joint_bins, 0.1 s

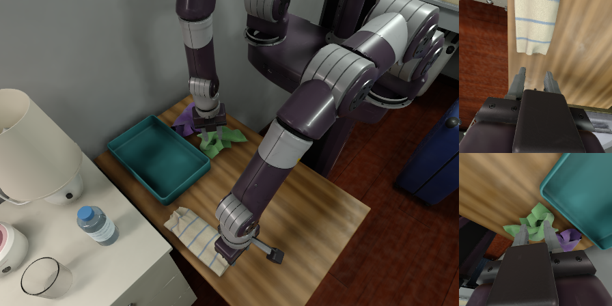R joints -6 35 30 115 -20 4 -24, 326 -169 111, -8 -3 -100, 76 -65 -4, 34. L joints -6 53 32 55 1 40 -85, 549 137 108, 0 -1 -100, -100 0 0, 40. Torso joints 819. Base. Camera 706 275 790, -43 -42 -80, -68 73 -2

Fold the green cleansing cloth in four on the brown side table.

128 125 134 125 118 126 123 91 128 128 128 128 128 128 128 109 128 128 128 128
